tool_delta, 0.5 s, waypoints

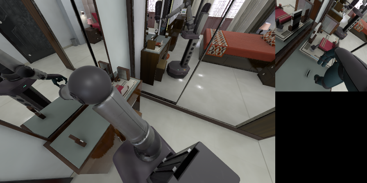R -355 569 437, -12 99 6, 43 0 90, 30, tips 15 25 124, 23 70 125, 6 71 125, -10 40 65, -21 39 59. Base. Head -38 48. Camera 775, 0 75 66, 100 0 0

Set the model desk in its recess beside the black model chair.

R443296511500488496505t500496501i500501501m500501500r500500501l500500501 B500500500 E500500
